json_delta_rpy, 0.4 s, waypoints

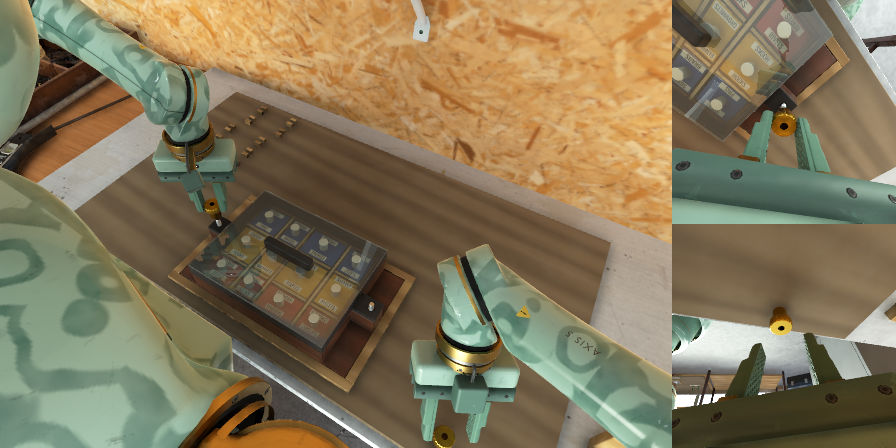R 299 -322 77, -38 -22 -90, 51 -86 0, 46. L 396 157 118, 0 0 -100, -55 84 0, 27. Base. Camera 114 -270 639, 53 34 -78, 54 -84 0

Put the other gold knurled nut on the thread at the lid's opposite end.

{"right": {"rotation": {"roll": 0.1, "pitch": -0.1, "yaw": -0.1}}, "left": {"position": {"x": 0.7, "y": 0.0, "z": -7.9}, "grip": 0.18}, "base": {"forward": -0.1, "left": -0.1, "turn_left": 0.0}}
